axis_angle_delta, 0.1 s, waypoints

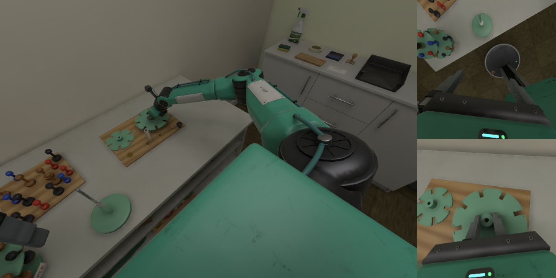R 801 -323 55, 60 24 -77, 38 -93 0, 28. L 337 122 430, 0 0 -100, -61 -79 0, 110. Base. Camera 110 -56 687, 44 -45 -78, -71 -70 0

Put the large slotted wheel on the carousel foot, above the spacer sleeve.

right position: -0.6 5.1 7.6; rotation: 0.01 -0.03 1.00 8.1; gripper: 1.9
left position: -0.1 0.0 0.0; rotation: -0.42 0.03 0.91 0.6
base: 0.0 0.0 0.0
